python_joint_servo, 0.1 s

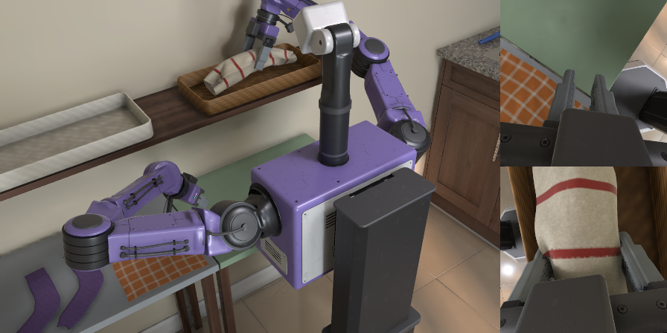R joints 114 26 90 49 -12 -122 -15, 610 -141 454, 0 47 -88, 100 0 -1, 76. L joints 149 76 22 136 -64 -47 -7, 407 179 191, 24 -53 -82, -91 -42 1, 22. Torso joints 739. Base. Camera -652 604 1135, 70 -40 -59, -53 -85 -6
right.servo_j([1.994, 0.450, 1.573, 0.861, -0.213, -2.131, -0.267])
right.gripper.move(0.076)
left.servo_j([2.600, 1.321, 0.382, 2.372, -1.121, -0.821, -0.131])
left.gripper.move(0.022)
torso.move(0.739)
base.move(0.000, 0.000, 0.000)

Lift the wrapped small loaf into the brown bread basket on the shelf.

right.servo_j([1.918, 0.482, 1.581, 0.921, -0.312, -2.025, -0.339])
right.gripper.move(0.073)
left.servo_j([2.600, 1.322, 0.382, 2.371, -1.119, -0.822, -0.132])
